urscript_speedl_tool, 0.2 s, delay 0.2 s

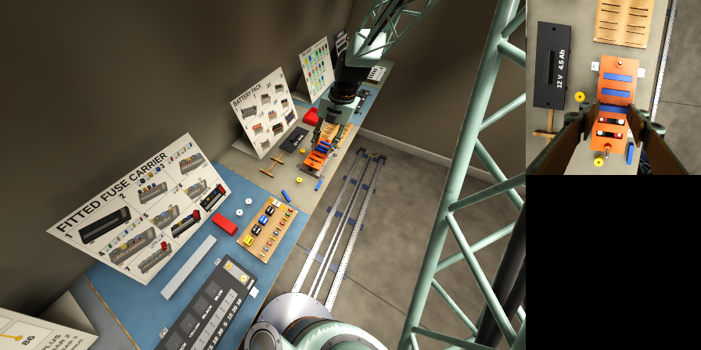R 274 568 588, 0 100 0, 83 0 -56, 57. Base. Camera 1513, 0 80 60, 100 0 0

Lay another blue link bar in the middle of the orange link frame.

speedl(in_tool([0.000, 0.000, 0.007, 0.00, 0.00, 0.00]), a=5)
rq_move(186)
set_base([0.000, 0.000, 0.00])
